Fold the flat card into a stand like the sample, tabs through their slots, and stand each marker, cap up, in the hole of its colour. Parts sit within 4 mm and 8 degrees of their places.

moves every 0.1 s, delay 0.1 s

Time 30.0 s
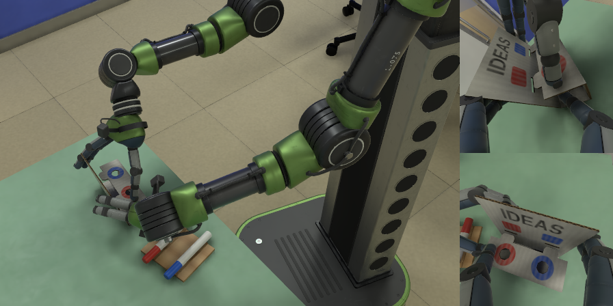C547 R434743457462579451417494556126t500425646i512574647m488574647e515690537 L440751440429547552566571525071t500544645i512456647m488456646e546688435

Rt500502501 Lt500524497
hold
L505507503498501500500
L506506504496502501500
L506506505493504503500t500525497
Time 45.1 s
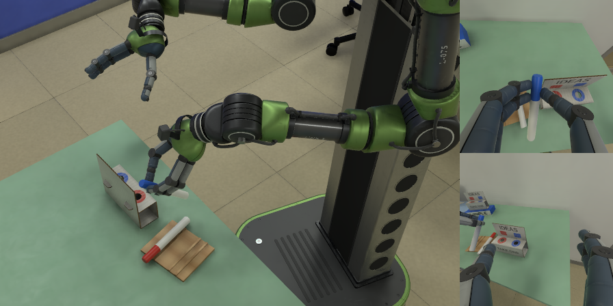C547 R439713500450535421415497552126t500425645i512574647m488574647e538692546 L461724439436567463450500587011t500513645i512485647m488485646e592690444

L486488535490511521500
L484489534491511522500
L482490533491511522500
L480491532492511522500
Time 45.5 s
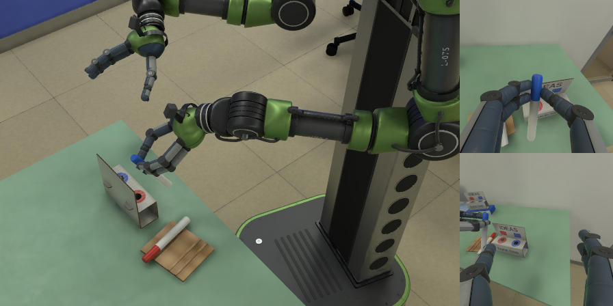C547 R439713500450535421415497552126t500425645i512574647m488574647e538692546 L455720451417544466462500593011t500513645i512485647m488485646e593690441

L480493528493510521500
L479496522494509519500
L479497516494508517500
L480500509495508517500
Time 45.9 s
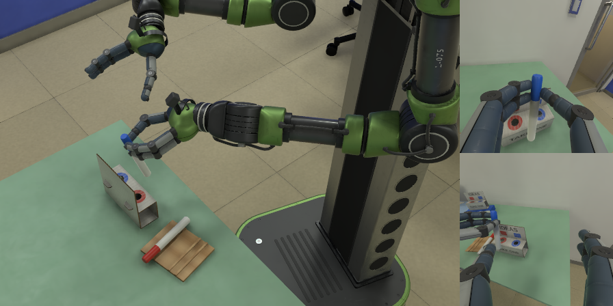C547 R439713500450536421415497552126t500425645i512574647m488574647e538692547 L449717459407524473472500596011t500513645i512485647m488485646e590690441

L482501502495508518500
L487500496496506517500
L492497495498504513500
hold
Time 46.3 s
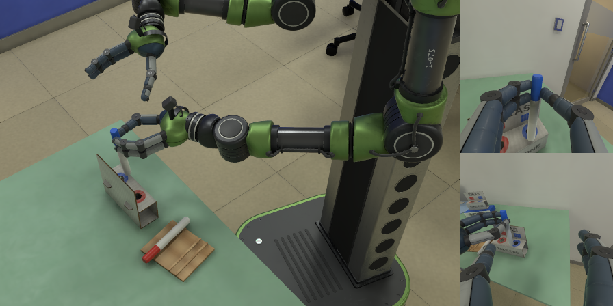C547 R439713500450536421415497552126t500425645i512574647m488574647e538692547 L443718462402507480480500598011t500513645i512485647m488485646e583691442

hold
hold
L501499500
hold
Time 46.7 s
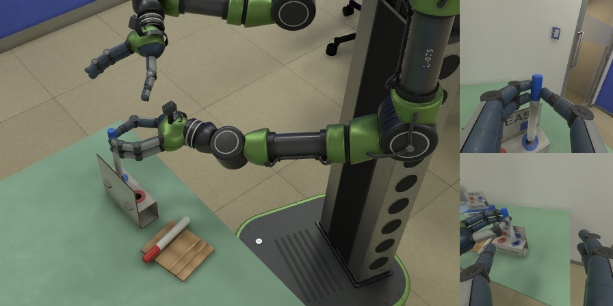C547 R439713500450535421415497552126t500425645i512574647m488574647e538692547 L442717461402500482482500598011t500513645i512485647m488485646e582692443

hold
L500504500
L499509499
L499511499
L500511499499500500500
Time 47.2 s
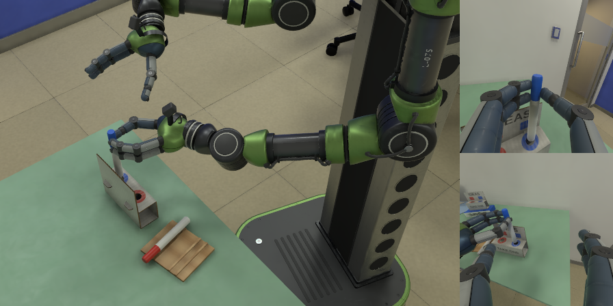C547 R439713500450535421415497552126t500425645i512574647m488574647e538692547 L441719460402500482482500598011t500513645i512485647m488485646e581692443

L501510500t500486495i500514495
L501510500
L501507500
hold
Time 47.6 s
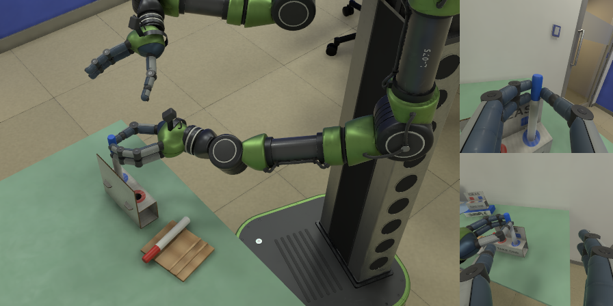C547 R439713500450535421415497552126t500425645i512574647m488574647e538692546 L441722460402500482482500598011t500514645i512486647m488486646e580692443

hold
hold
hold
L501518500
L501534500
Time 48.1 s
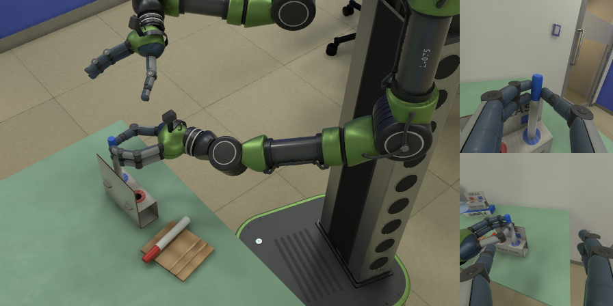C547 R439713500450535421415497552126t500425645i512574647m488574647e538692547 L441723460402500482482500598011t500514645i512486647m488486646e579692443

L501539500
L501531500t500489495i500510496m500510496
L501517500t500496499i500504499m500503499
L502508500t500501500i500499500m500499500
